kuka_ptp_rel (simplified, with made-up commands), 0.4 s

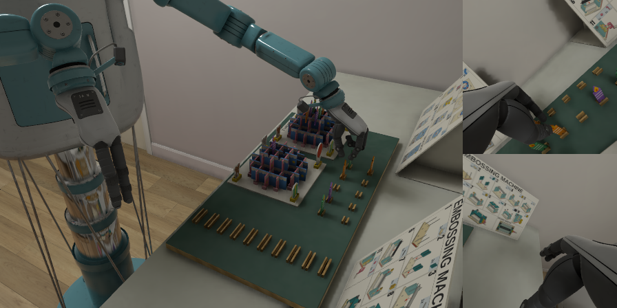R joints 93 12 -93 101 -127 87 -89, 473 19 330, 0 0 -100, 100 0 0, 96, tips 15 -12 123, 21 106 124, 4 106 125. L joints -12 53 11 80 42 -44 22, 371 619 99, 0 0 -100, -86 -51 0, 1, tips 16 -35 125, 16 -58 126, 6 -43 74. Torso joints 457. Base. Camera 1008 -53 710, -73 38 -56, 48 88 -3

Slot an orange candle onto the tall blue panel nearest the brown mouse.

L: PTP_REL {A1 1.12, A2 -0.81, A3 -1.09, A4 -1.70, A5 -0.32, A6 1.12, A7 -0.77}
L: GRIP(1.2)
